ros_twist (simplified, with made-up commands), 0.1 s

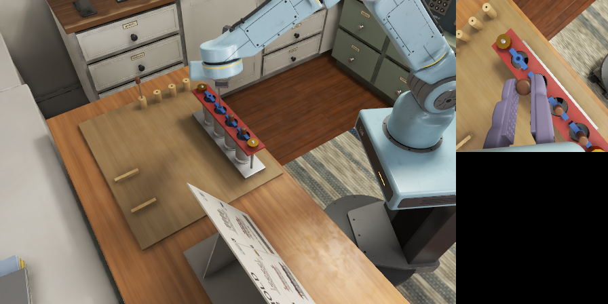R 611 -76 1103, -2 -66 -75, -100 4 -1, 14. Camera 640 693 1703, -4 -64 -76, -100 7 -2

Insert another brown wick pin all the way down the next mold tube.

twist: {linear: {x: -0.002, y: -0.001, z: -0.125}, angular: {x: 0.00, y: 0.00, z: 0.00}}
gripper: {position: 0.008}
